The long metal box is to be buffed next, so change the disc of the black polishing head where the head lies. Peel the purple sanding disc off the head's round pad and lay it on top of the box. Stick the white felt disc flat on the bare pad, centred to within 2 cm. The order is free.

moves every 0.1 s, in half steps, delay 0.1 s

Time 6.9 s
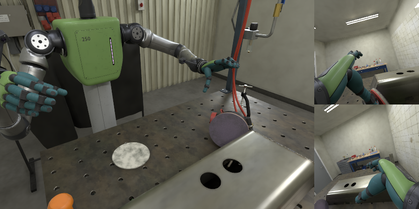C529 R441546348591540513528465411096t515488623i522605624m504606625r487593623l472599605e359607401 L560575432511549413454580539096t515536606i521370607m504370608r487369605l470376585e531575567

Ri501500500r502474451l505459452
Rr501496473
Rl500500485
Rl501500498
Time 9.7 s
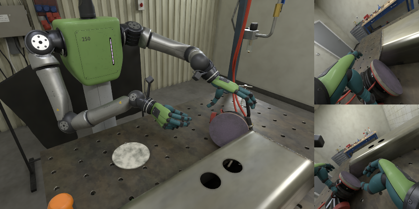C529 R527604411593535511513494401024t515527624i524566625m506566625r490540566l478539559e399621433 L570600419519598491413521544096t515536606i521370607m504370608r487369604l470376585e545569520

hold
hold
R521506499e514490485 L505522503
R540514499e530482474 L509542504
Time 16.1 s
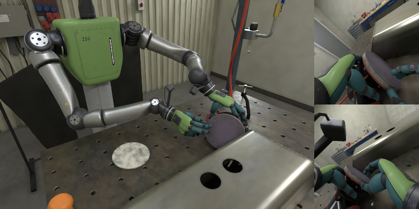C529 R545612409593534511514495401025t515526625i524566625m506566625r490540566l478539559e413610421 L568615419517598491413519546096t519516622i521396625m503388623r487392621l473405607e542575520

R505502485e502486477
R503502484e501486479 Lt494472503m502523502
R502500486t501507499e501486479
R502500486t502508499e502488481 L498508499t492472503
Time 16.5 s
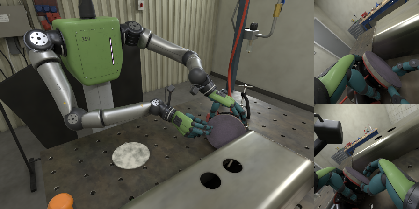C529 R545612407593534512514495401029t514522625i524566625m506566625r490540566l478539559e413607415 L568615419516598491413519545096t521516622i520396624m502388623r487392621l473405607e542575520

R500500487t502510499e501488483
R499502484t502512499 Lt490472503
R499500484t502514498
R499500484t502515498 Lt488472503i501525503m503523502
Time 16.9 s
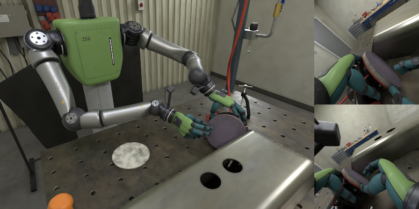C529 R545612406593534512514495401031t514520625i524566625m506566625r490540566l478539559e413605413 L568615419517598491412519544096t521516622i520396624m502388623r487392621l473405607e542576520

R499498484t502517497
R498498481t502518497
R500498478500502500500t502519496 Lt486472503
R501500479t502519496
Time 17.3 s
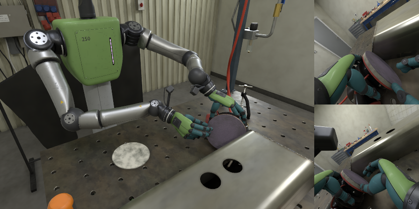C529 R544611404593534512514495401028t514523625i524566625m506566625r490540566l478539559e412605412 L568615419517598491412519543096t521516622i520396624m503388623r487392621l473405607e542576519

R504502478t503519496
R503502475t503520495 Lt484472503r502504501
R503502475
R503502479t502522494 Lt481472502i502525504m503523502
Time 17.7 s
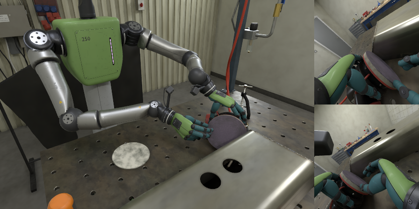C529 R544611401593534513515496401030t515521626i524566625m506566625r490540566l478539559e412604410 L568615418517598491412519543096t523516622i520396624m503388623r488392621l473405607e542576519

Rt502524493 Lt480472502
Rt502525493 Lt479472502i502526504
Rt502526492 Lt478473502m503523502
Rt502527492 Lt477472502
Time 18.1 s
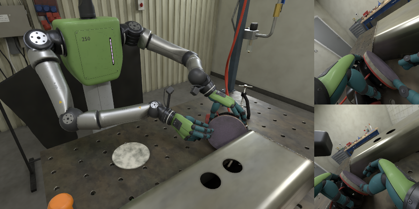C529 R544611401593534513515496401029t516522625i524566625m506566625r490540566l478539559e412604410 L568615418517598491411519542096t523515622i521396624m503388623r488392621l473405607e542576519

R501502483t502527492 Lt476475501i502525503m503522502r501503501
R500500478t502527492 Lt475476501i502524504
R497500474 Lt474477501i502523504m503521502
R498500477t501528491 Lt475478500m503521502
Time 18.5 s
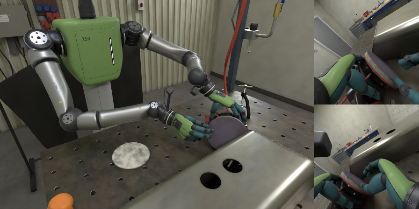C529 R544611400593534513515496401026t516525625i524566625m506566625r490540566l478539559e411604410 L567615418517598490411519542096t519516622i522396624m504389623r489392621l473405607e542576519

Lt477478501i501522504
Rt499494502 Lt497474503i499523503m501522502
Rt498481507 Lt508473505m499523502r500505501
Rt499480506 Lt511473505m498522502r499505501
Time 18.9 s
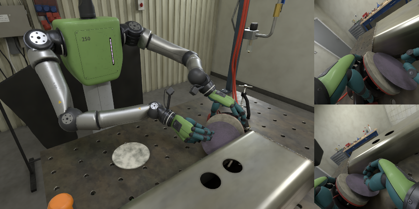C529 R544610398593534511514495401007t516544619i524566625m506566625r490540566l478539559e411604409 L568614418517598490413520544096t502515620i524398625m507389623r489392620l473405607e542576520

Rt499488503 Lt513473505i497523503r499504501
Lt514473505i496523503m497523502r498503501
R500502500 Lt514473504
hold
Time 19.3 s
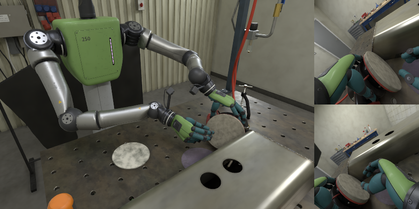C529 R544611398593534511513495401023t515528624i524566625m506566625r490540566l478539559e411604410 L568614419517598491413519546096t511515621i522397625m504389623r487393621l473405607e542575520

Lt510472504i498525503m499522502r500507502
hold
hold
Lt503472503m501521502r501504501
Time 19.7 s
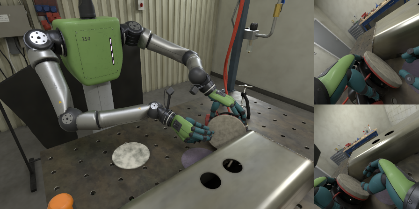C529 R544611398593534511513495401024t515528624i524566625m506566625r490540566l478539559e411604410 L568614419517598491413519546096t518516622i521396624m502390623r486395621l473405607e542575520

hold
hold
Lt501472503
hold
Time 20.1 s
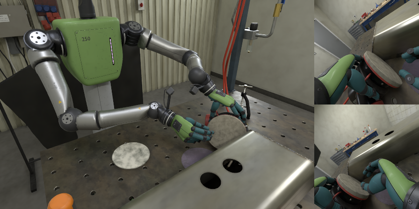C529 R544611398593534511513495401024t515528624i524566625m506566625r490540566l478539559e411604410 L568614419517598491413519546096t519515622i521396624m502389623r487395621l473405607e542575520

hold
hold
hold
hold
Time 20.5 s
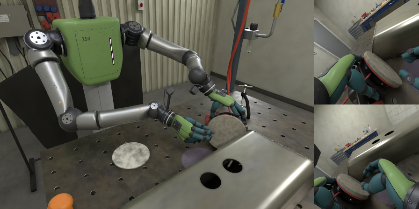C529 R544611398593534511513495401024t515528624i524566625m506566625r490540566l478539559e411604410 L568614419517598491413519546096t518515622i521396624m502389623r486395621l473405607e542575520

Lt500472503
hold
hold
hold
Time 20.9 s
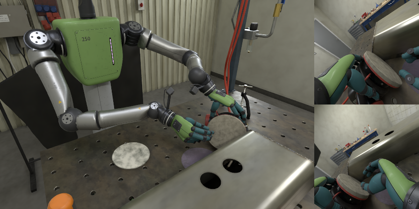C529 R544611398593534511513495401024t515528624i524566625m506566625r490540566l478539559e411604410 L568614419517598491413519545096t518515622i521396624m502389623r486395621l473405607e542575520

hold
hold
hold
hold
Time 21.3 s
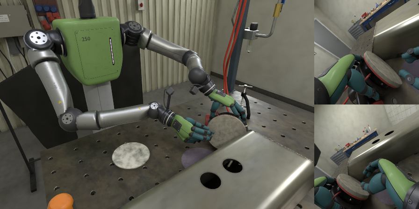C529 R544611398593534511513495401024t515528624i524566625m506566625r490540566l478539559e411604410 L568614419517598491413519545096t518515622i521396624m502389623r486395621l473405607e542575520

hold
hold
hold
Lt499472503i499526503m502522502r502503501
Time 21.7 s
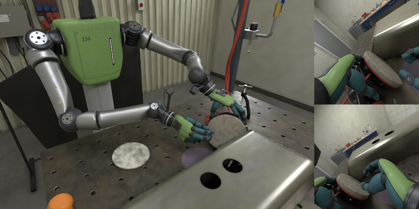C529 R544611398593534511513495401024t515528624i524566625m506566625r490540566l478539559e411604410 L568614419517598491413519545096t518515622i521396624m502389623r486395621l473405607e542575520

hold
hold
hold
hold
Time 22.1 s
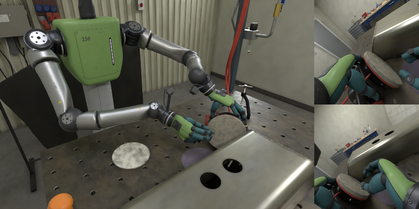C529 R544611398593534511513495401024t515528624i524566625m506566625r490540566l478539559e411604410 L568614419517598491413519545096t517515622i521396624m503389623r487394621l473405607e542575520

hold
hold
hold
hold
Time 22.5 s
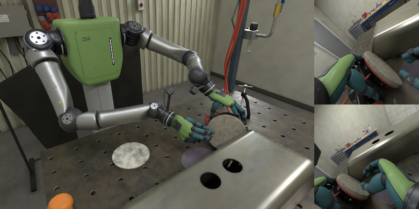C529 R544611398593534511513495401024t515528624i524566625m506566625r490540566l478539559e411604410 L568614419517598491413519545096t517515622i521396624m503389623r487394621l473405607e542575520

hold
hold
hold
hold
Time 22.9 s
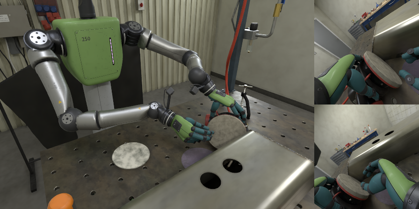C529 R544611398593534511513495401024t515528624i524566625m506566625r490540566l478539559e411604410 L568614419517598491413519545096t517515622i521396624m503389623r487394621l473405607e542575520

R495504502492492512500 L504512511500504500500
R487506505485482522500e488470455 L509512524500508500500
R484506506483480527500e488462446 L512514535500510500500
R486508507483480527500e492460452 L517514539500510500500t492474503i498528503
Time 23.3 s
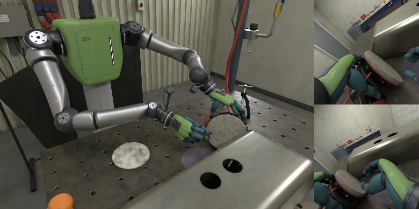C529 R542612398588544515522490403024t515528624i524566625m506566625r490540566l478539559e410601405 L568614421517598489415520549096t524514622i522396624m504389623r488394621l473405607e543575523

R487508509483480527500e495460455 L514514531t488476502i498527503r500502500
R485510504483480527500 Lt492483504i498520504m501515502r500501500
R486508507483480527500 Lt498494502i500506502m500505501
R488508507483480527500 L505514509t501500500i500499500m500499500r500499500
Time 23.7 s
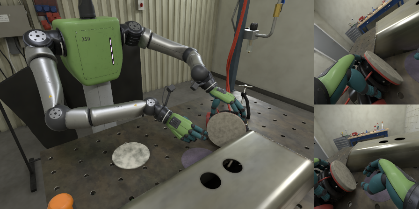C529 R537615400573565520540483410024t515528624i524566625m506566625r490540566l478539559e409591394 L570614425516598488417520552096t525515622i522396624m504390623r488395621l473405607e543573529

R487508509483478527500 Lt501500500i500498500m500498499r500498500l500499499
R486508507483480527500 Lt500501500i499499500m500498499r500498500l500498499
R486508507481480526500e512450475 Li498500500m500499498r500498499l500497498
R488508507481480526500e515450478 Lt499504498i498497498m500497496r500495497l499493497
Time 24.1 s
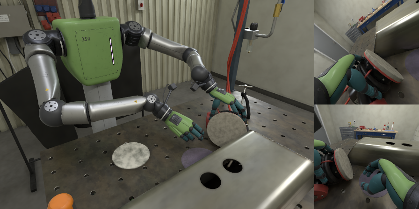C529 R534617402555581520556481419024t515528624i524566625m506566625r490540566l478539559e410581388 L570615425517598488417521552096t526517622i524391623m504385622r488391621l473406607e543573530

R488510507483480527500e515454483 Lt494508496i497495496m500494494r500490494l499483490
R487510509485480526500e517458488 Lt492511493i497486488m500486488r500488492l499479486
R487508509483480527500 Lt493513490i496481482m500489491r500487490l498480484
R487508509483480527500 L504500502502498501500t493513489i496479476m500491493r499487489l497483484
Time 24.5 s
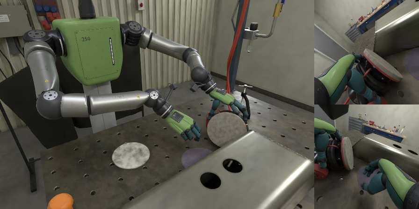C529 R530620403535592515571484431024t515528624i524566625m506566625r490540566l478539559e414572385 L570616426517598489417520552096t519528615i522378614m504373611r488378612l472386595e543573530

R487510509483480527500 Li498487486r500492493
R485510508481480526500 Lt498504494i500497499r500495496
R487510509482480524500 Lt497501498i501503507
R489510510484482524500 L500494500t497500499
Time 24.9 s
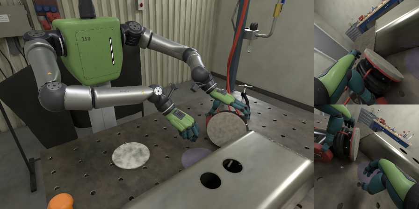C529 R526622405515599505582490444024t515528624i524566625m506566625r490540566l478539559e418565386 L570616426516598490417519552096t514537606i520367604m504370608r488370605l470376584e543573530

R490508506488486521500 L500472500t501500500i501503503
R493506505490488517500e519478507 L500446500t502500500
R496504505e512484503 L500432500
L501434503
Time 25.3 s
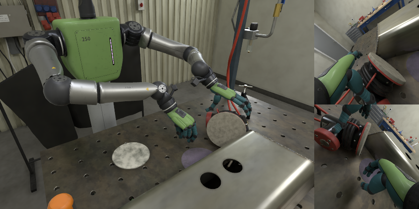C529 R524624406503600499588497452024t515528624i524566625m506566625r490540566l478539559e422561387 L570606426516598489417519552096t514537606i521370607m504370608r488369605l470376584e544570529

R500500500500500500500 L499442502
L500450500
L500470500
hold
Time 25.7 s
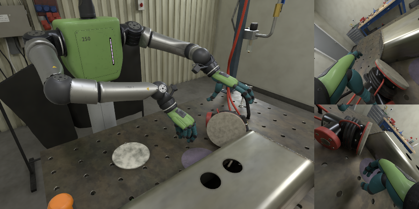C529 R524624406503600499588497452024t515528624i524566625m506566625r490540566l478539559e422561387 L570596426516598489417519552096t515537606i521370607m504370608r488369605l470376584e546567529

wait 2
Rt500499501i500502501
Rt500490502i499512503m500493496
Rt500477502i497525502m499481478
Rt501468499i496532498m500479462
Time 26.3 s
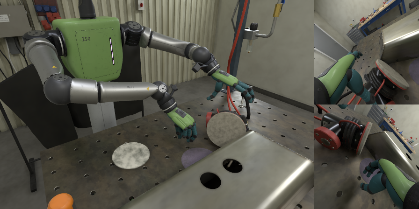C529 R524624406503600499588497452031t515522626i523574628m506562622r490540566l478539559e422561387 L570596426516598489417519552096t515537606i521370607m504370608r488369605l470376584e546567529

Rt501470497i493526496m500486461
Ri494515496m501495475
hold
Rm500500495
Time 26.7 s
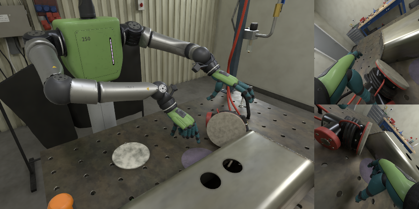C529 R524624406503600499588497452070t515489623i516605624m506542578r490540566l478539559e422561387 L570596426516598489417519552096t515537606i521370607m504370608r488369605l470376584e546567529

Rm500501496
R501502498t500509502i500490502
R502508496t500514501i500484501
R503516495t500515500i500484497
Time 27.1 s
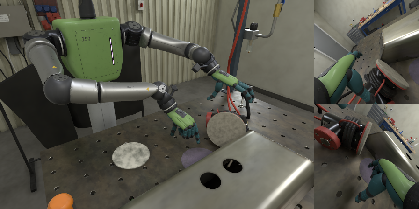C529 R524625406503600499588497452059t516496625i515596625m506543574r490540566l478539559e422561387 L570596426516598489417519552096t515537606i521370607m504370608r488369605l470376584e546567529

R503518495t500511495i500488490
R503518495t499510489i500489483
R503518495t500511484i501490487
R503518493t500509487i501490493
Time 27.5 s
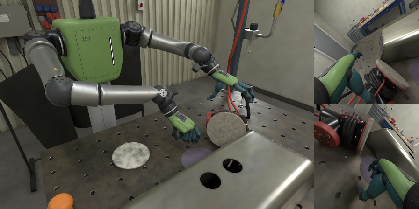C529 R525628404503600499588497452034t516512614i516578609m506543574r490540566l478539559e422564388 L570596426516598489417519552096t515537606i521370607m504370608r488369605l470376584e546567529

R503516493t501511492i501490498
R503516495t501510497i501489499
R503518495t502510499i501495500
R503518493t501506500i500499500
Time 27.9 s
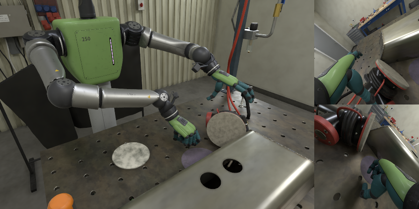C529 R525632403503600499588497452018t517523607i517567608m506543574r490540566l478539559e423565388 L570596426516598489417519552096t515537606i521370607m504370608r488369605l470376584e546567529

R502516492t500502499i501495498m500500499r500500499l501501499
R501514494t499496500i500497500m501500500r500500501l501500500
R502512496t500501500m500500501r500500501
R504508497m500500501l500500501
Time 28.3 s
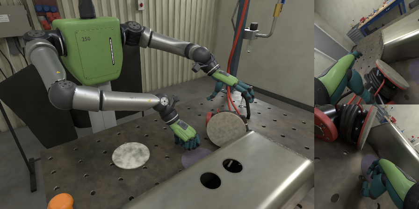C529 R526635402503600499588497452014t517525606i518564608m507543574r490540566l479539559e423567390 L570596426516598489417519552096t515537606i521370607m504370608r488369605l470376584e546567529

R501504498t501508498i501493497m500500498r500500498l500501499
Rt500502500i500501500m500501500r500500499l500501500
Ri500502500r500500501
Rt500499501m500500501r500500501l500499501
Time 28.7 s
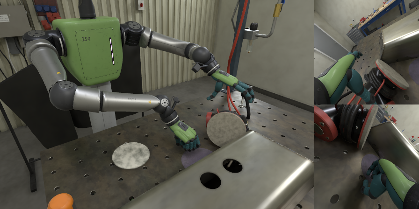C529 R526636402503600499588497452009t517530606i518564607m506544574r490540565l479540559e423568390 L570596426516598489417519552096t515537606i521370607m504370608r488369605l470376584e546567529

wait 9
R500502500
R500504500
R500506500
R500508500
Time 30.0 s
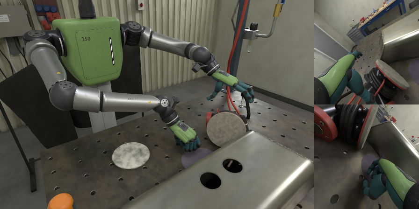C529 R526636401503600499588497452010t517530607i518565607m506543574r490540566l478539560e423568390 L570596426516598489417519552096t515537606i521370607m504370608r488369605l470376584e546567529

R500508500
R500506500
R500504500
R500506500
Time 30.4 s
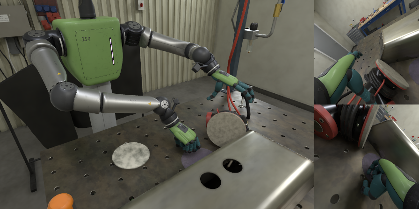C529 R526638401503600499588497452010t517530607i518565607m506543574r490540566l478539560e423569390 L570596426516598489417519552096t515537606i521370607m504370608r488369605l470376584e546567529

R500508500
R500500500i499500501
hold
R500500500i499500502
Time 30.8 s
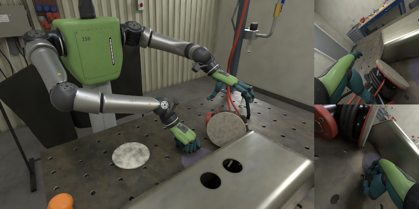C529 R526638401503600499588497452009t517530606i518564607m506543574r490540566l478539560e423569390 L570596426516598489417519552096t515537606i521370607m504370608r488369605l470376584e546567529

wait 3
R500502500
R504502497i500501501
R506502492
R507502490
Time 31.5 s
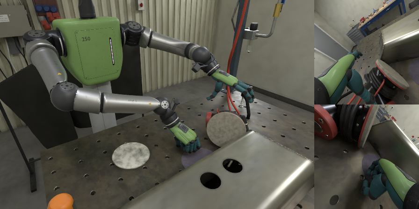C529 R527638401503600499588497452009t517529606i518564608m506543574r490540566l478539560e423569390 L570596426516598489417519552096t515537606i521370607m504370608r488369605l470376584e546567529

R507502490i499502501
R507502490
R506502492
Ri499502501
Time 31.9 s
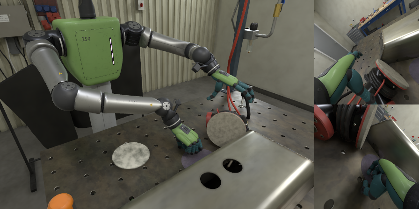C529 R528638399503600499588497452009t517529607i518564608m506543574r490540566l478539560e424569391 L570596426516598489417519552096t515537606i521370607m504370608r488369605l470376584e546567529

R501502498
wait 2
R501502498i499502501
R503504495
R506504492
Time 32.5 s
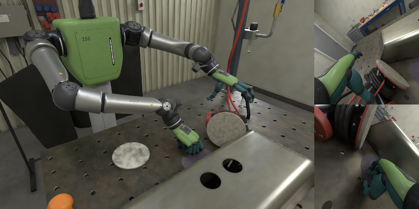C529 R528638398503600499588497452009t517529607i518564608m506543574r490540566l478539560e424569391 L570596426516598489417519552096t515537606i521370607m504370608r488369605l470376584e546567529

Ri499503501
R502502496i499503501
hold
Rt499501499
hold
R503502493
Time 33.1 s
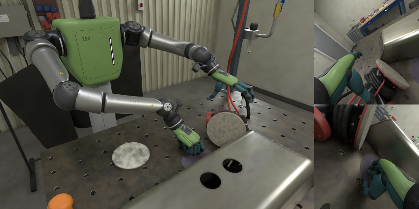C529 R529638398503600499588497452011t518529607i517565607m506543574r490540566l478539560e425569392 L570596426516598489417519552096t515537606i521370607m504370608r488369605l470376584e546567529

R505502489
hold
R504502491t498503498
Ri500501501
Rt497504497
